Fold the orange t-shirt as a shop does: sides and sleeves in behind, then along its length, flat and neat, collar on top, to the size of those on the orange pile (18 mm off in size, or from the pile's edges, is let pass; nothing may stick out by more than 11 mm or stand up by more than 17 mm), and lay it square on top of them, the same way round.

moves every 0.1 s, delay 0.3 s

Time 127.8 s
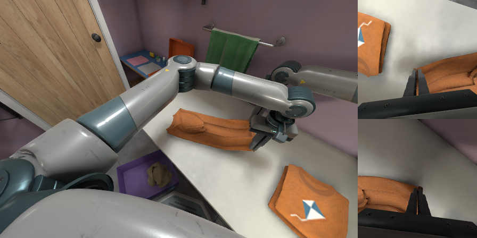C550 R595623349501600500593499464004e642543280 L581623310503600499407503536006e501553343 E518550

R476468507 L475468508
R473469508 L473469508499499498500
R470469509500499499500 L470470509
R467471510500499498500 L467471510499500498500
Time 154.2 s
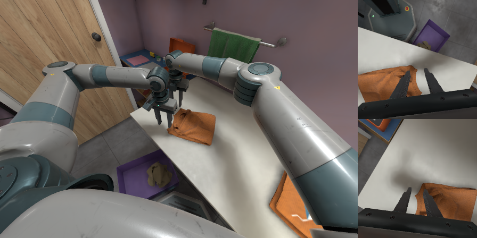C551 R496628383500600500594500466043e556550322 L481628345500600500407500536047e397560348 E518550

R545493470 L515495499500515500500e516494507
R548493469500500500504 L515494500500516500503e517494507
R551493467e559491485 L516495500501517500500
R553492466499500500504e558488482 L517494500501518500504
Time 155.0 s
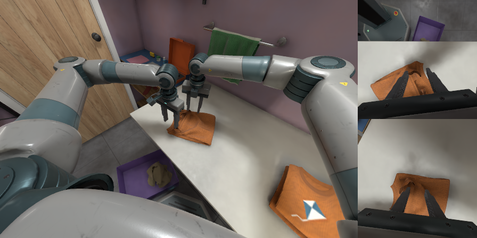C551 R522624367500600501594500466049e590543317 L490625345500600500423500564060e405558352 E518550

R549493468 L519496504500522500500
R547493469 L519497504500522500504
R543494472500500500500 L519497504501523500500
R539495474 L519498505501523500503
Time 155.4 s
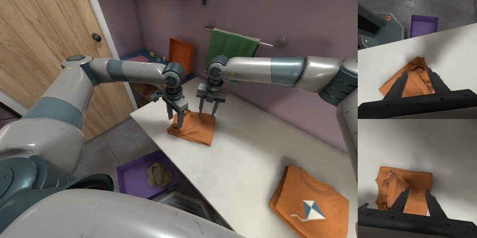C551 R538623357500600501594500466053e608540309 L495624346500600499439500579066e411557354 E518550

R534495478 L519499505501524499500
R529496481499500500503 L518500506500523499503
R520497487 L517502505500523499500
L516502505500522500504
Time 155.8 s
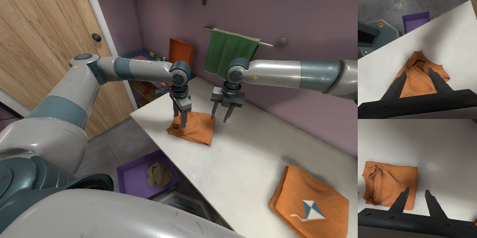C550 R552621348500600501594500466053e622539300 L501623348500600500461500592073e417557356 E518550

L516504505500521500500
L515504505500520500500
L514506505500519500500
L514506505501518500500
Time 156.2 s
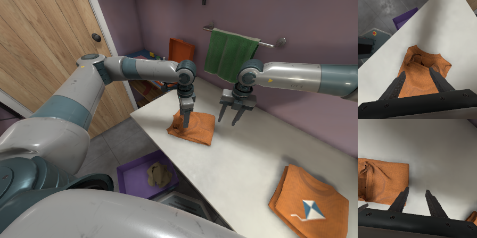C550 R559620343499600500594501466056e628539295 L506624350500600499485501599080e422557357 E518550

L513507504501517500500
L512507504501516500500
L511507504500515500500
L510507504500514499500
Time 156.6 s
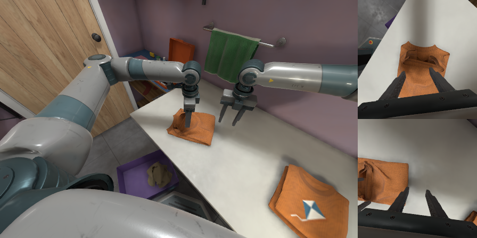C550 R560620343500600500594500466056e628539295 L511626352500600499506501600080e427558358 E518550

L510507504500513499500
L509507503500512499500
L506505501500509500500
hold
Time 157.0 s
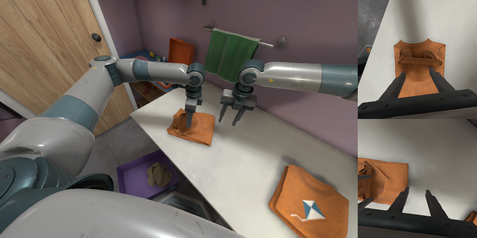C550 R560620343500600500594500466056e628539295 L515628353499600499523501597080e430560358 E518550

L501500500
hold
hold
hold
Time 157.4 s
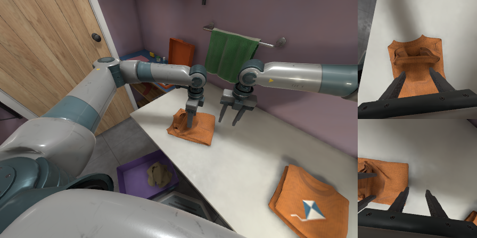C550 R560620343500600500594500466056e628539295 L517630354500600499534501594080e432561358 E518550

hold
hold
R499499499
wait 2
L499502499501500500500
L499505499
L498508499
L497509500e498502500
Re499499501 L496509500e497502500
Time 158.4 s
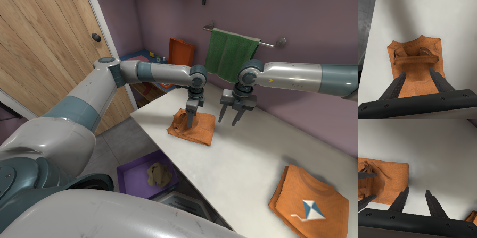C550 R560620343500600500594500466056e628539295 L517631354500600500534500594080e432561358 E518550

L495509501e495505499
L494507501e494504499
L492507502e492504499
L490505503e489505498
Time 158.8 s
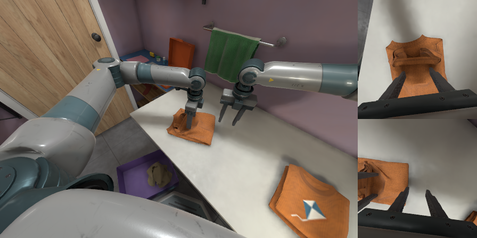C551 R560620343500600500594500466056e628538295 L516633355500600500534500594080e432561358 E518550

L488504503e489504498
L487502503
L486502503
L486501504
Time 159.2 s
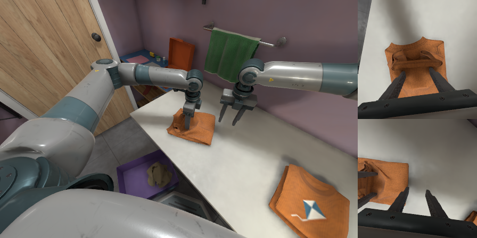C551 R560620343500600500594500466056e628538295 L514636356500600500534500594080e430563358 E518550

L486500504
L486499504
L486499504
L486499504
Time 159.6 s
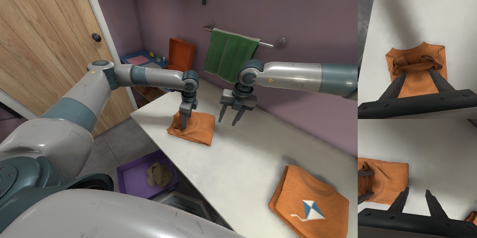C550 R560620343500600500594500466056e628538295 L510637357500600500534500594080e426563357 E518550

L486499505
L486499505
L486500504
L486500504
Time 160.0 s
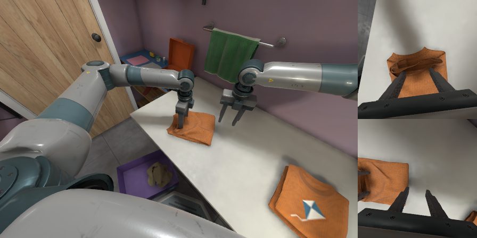C550 R560620343500600500594500466056e628538295 L505637358500600500534500594080e421563356 E518550

L486500504
L486500504
L485500504
L485499504
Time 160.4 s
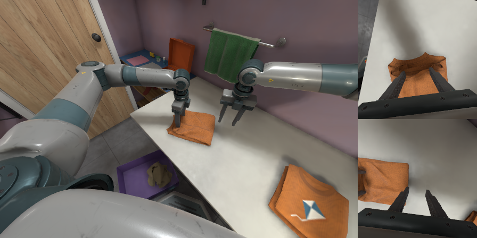C550 R560620343500600500594500466056e628538295 L501637360500600500534500594080e417563355 E518550

L485499505
L486498505
L486497505
L487496504
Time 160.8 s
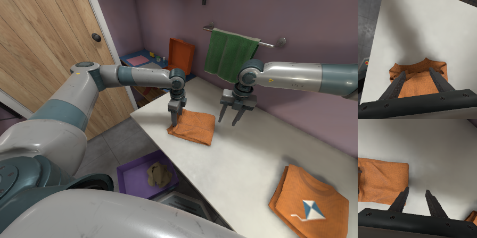C550 R560620343500600500594500466056e628538295 L496637362500600500534500594080e413563354 E518550

L487494503
L489493502
L491491502
L494490501
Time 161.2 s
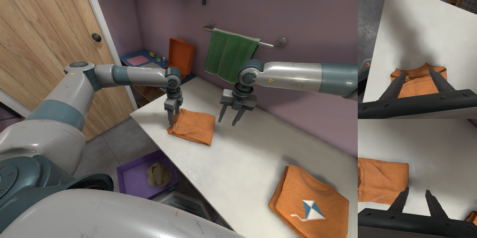C550 R560620343500600500594500466056e628538295 L492637363500600500534500594080e409563353 E518550

L495489501
L497488500
L498488500e500491501
L500487499
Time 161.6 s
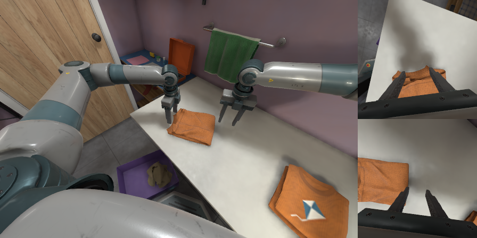C550 R560620343500600500594500466056e628538295 L489634364500600500534500594080e406562352 E518550

L500487499
L501487498
L501488499
L501491499
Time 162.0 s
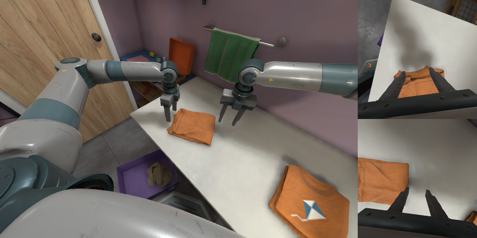C550 R560620343500600500594500466056e628538295 L489630365500600500534500594080e405559352 E518550

hold
hold
hold
R497500497 L505498499500503500500
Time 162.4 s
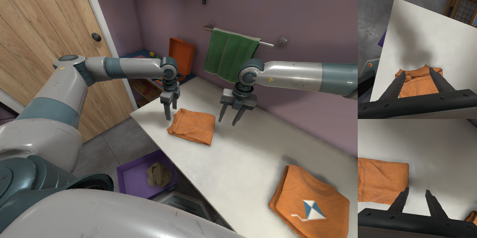C550 R560620343500600500594500466056e628538295 L489627365500600500534500594080e405556352 E518550

R495500495501500500500 L510498499500507500497
R491501493501500501500 L515498499499511500500
R490501492 L517499499499513500500
R488501491 L519498499499514500500
R487502490501500501500 L520498499499514500500
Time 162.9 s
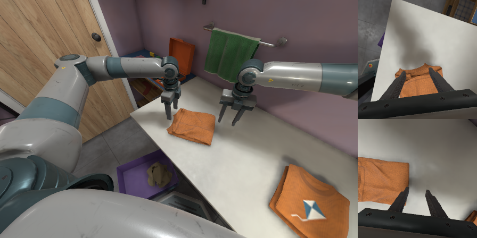C550 R559620343500600500594500466056e628538295 L491627364500600500538500593077e406556352 E518550

R485502489 L520498500499515500500
R484502488501500502500 L521498500499516500496
R483502488 L522498500499516501500
R483502487500499502500 L524498500499517501500
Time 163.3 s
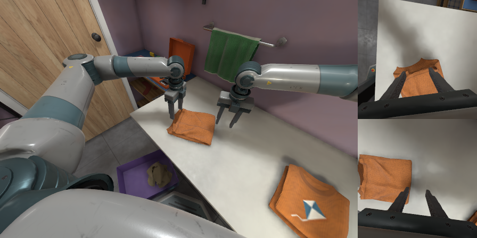C550 R555620340499600501594502465056e627538296 L496626365500600498551502586077e412556354 E518550

R483503487500500502500 L525498499498518501500
R482503486501500502500 L525498499498518500497
R482503486501500502500 L526498499498519500500
R482503486 L526498500499519500500
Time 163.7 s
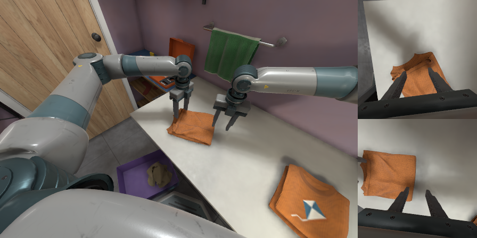C550 R550621337497600501594503466056e626539297 L503626365498600497566503575073e419556356 E518550

R482503487500500502500 L526498500499520500500
R483503487500500502500 L527498500499520500496e530498503
R484502488 L527498500498520500500e532496503
R485502489501500502500 L527498500498520500500e531498502
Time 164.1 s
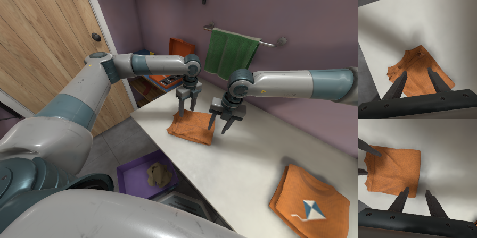C550 R544623333495600502594505466056e625540298 L511626365497600495580505560070e428557358 E518550

R486502489 L527498499499520500500e533498502
R487501490e495501504 L526497500499520500497e533500501
R488501491 L527497500499520500500
R490500493501500501500 L526497500498519500500
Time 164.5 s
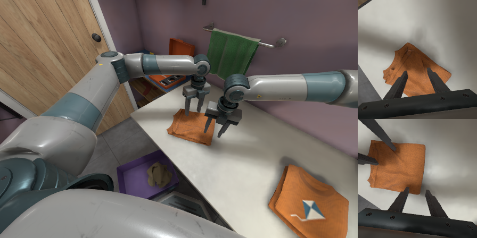C550 R539624329493600503594507466056e622541300 L520626365496600494591507541066e437556359 E518550

R493501495 L526498500498519500500
L525499500499519501497
L525498500499519501500
L524498500499518500500
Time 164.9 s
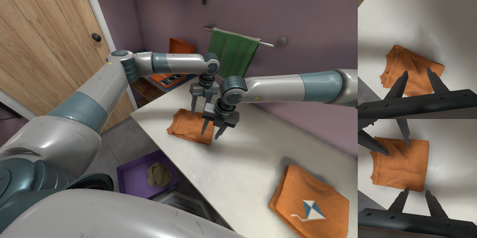C550 R535624327492600503594508466056e621541301 L528625366494600493598507521063e447555359 E518550

L523497500499517500500
L522497500499516500497
L522498500499516500500
L521498500499516500500
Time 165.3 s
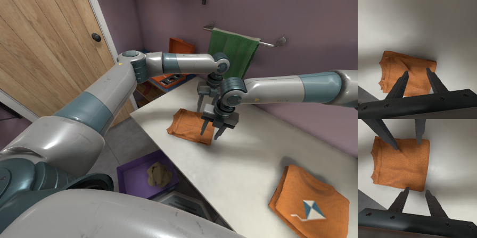C550 R535625326492600504594509466056e620541301 L536625366492599493600508500060e456555358 E518550

L520498500499515500500
L518498500499514500500
L517498500499513500500
L515498499499512500497
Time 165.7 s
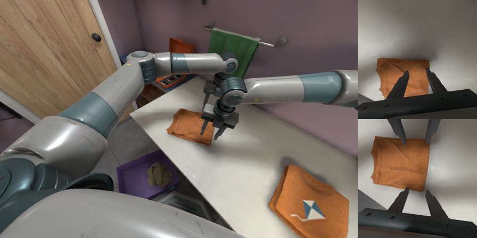C550 R535625326492600504594509466056e620541301 L542625366490599493598509485057e465555357 E518550

L511499499
hold
hold
R499499499
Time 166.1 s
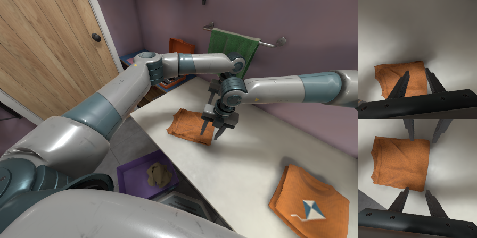C550 R535625326492600504594509466056e620541301 L548624366489599493595508469054e471555355 E518550

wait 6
L498498500
hold
hold
L499499499
hold
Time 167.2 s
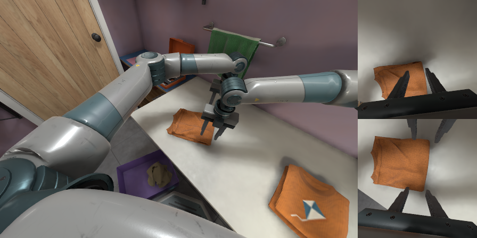C550 R535625326492600504594509466056e620541301 L549624366489599493594508467054e473555355 E518550

hold
R494499501500500500497 L494499501
R488500503499500499500 L488499502e490498502
R481500505 L481500505499501499500e483499505
R476500507 L476500506499501499496
R472501508499500498500 L471501507
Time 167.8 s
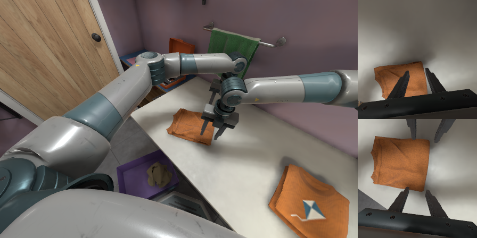C550 R535625327492600504594509466053e620541302 L549624366489599493594508467054e473555355 E518550

R468499510500500498496 L468499508498500499494
R465499511499500498500 L465499509498500498500
R462500512499499498497 L462501509
R461501513499500498500 L460501511498500498500
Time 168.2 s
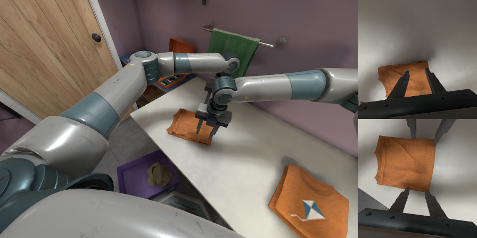C551 R528625329493600503594508466053e614542306 L543625368489599492594508466054e466555357 E518550

R460501513500500498500 L459501511498500499494
R460501513500500498500 L459500511497500499500e463502502
R460500513500500498496 L459500510498500499500e463502501
R462500512499500498500 L461500510498500499500e465500500
